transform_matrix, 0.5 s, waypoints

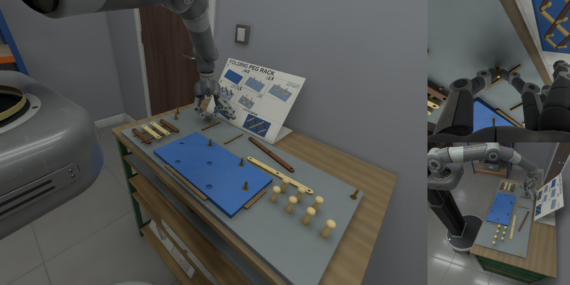R 766 204 57, 5 -6 -100, 66 -75 8, 3, tips 0 -16 175, 30 114 165, 0 10 177, -30 113 166. Base. Camera 67 -306 493, 69 46 -56, 59 -80 6
matrix: 0.749 0.660 0.053 0.766 0.662 -0.747 -0.062 0.204 -0.002 0.082 -0.997 0.057; gripper: 0.003; thumb: 0.000 -0.016 0.175; index: 0.030 0.114 0.165; middle: 0.000 0.010 0.177; ring: -0.030 0.113 0.166
base: 0.000 0.000 0.000

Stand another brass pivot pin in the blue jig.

matrix: 0.750 0.660 0.052 0.705 0.662 -0.747 -0.062 0.185 -0.002 0.081 -0.997 0.097; gripper: 0.000; thumb: 0.000 -0.008 0.172; index: 0.030 0.099 0.175; middle: 0.000 -0.001 0.172; ring: -0.030 0.107 0.171
base: 0.000 0.000 -0.001
